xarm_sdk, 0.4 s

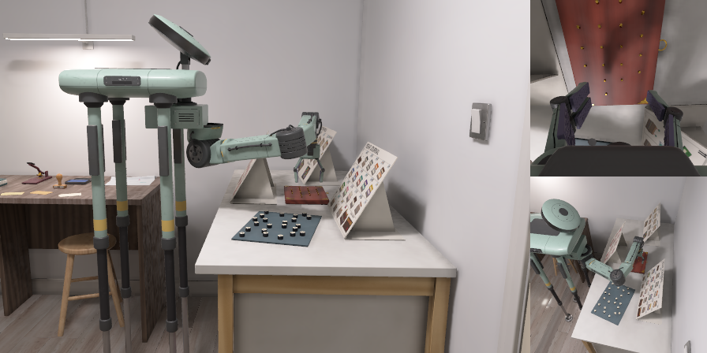R 635 165 95, 1 1 -100, 100 -7 1, 90. Base. Camera 416 -1711 462, 2 98 -19, 100 -2 1
arm.set_servo_cartesian([635.4, 164.6, 94.7, 179.7, -0.4, 85.9])
arm.set_gripper_position(636)
base.move(0.0, 0.0, 0.0)

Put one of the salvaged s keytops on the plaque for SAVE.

arm.set_servo_cartesian([604.2, 60.5, 114.9, 180.0, 0.0, 73.1])
base.move(-0.1, -0.1, 0.0)
